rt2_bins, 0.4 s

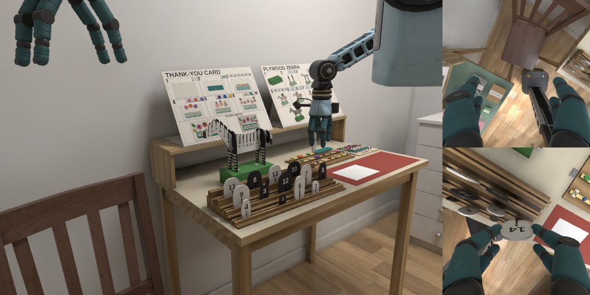R 276 -383 170, 0 0 -100, -5 -100 0, 44, tips 19 -29 132, 19 31 132, -19 37 131, -19 -37 131. L 497 320 447, 0 0 -100, 0 -100 0, 112, tips 19 66 131, 19 -66 131, -19 -66 131, -19 66 131. Base. Camera 107 634 427, 45 -85 -26, -89 -45 -4

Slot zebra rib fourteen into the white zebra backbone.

0 201 102 154 127 128 227 188 128 128 128 128 128 128 128 128 128 128 128 128 128 128 128 128 128 128 0 128 128 128 128 128 128 128 128 128 128 128 128 128 128 128
